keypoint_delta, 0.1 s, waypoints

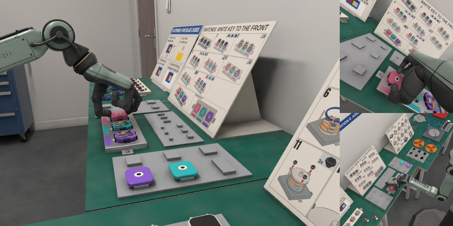R -152 228 750, 0 100 7, 96 -2 26, 22, tips 23 28 129, 24 85 130, 8 54 76, -13 52 67. Camera 1050, -1 28 96, 100 3 0

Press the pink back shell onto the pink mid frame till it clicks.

R500500501514499502485500494t500504499i500496499m500499501r500499501
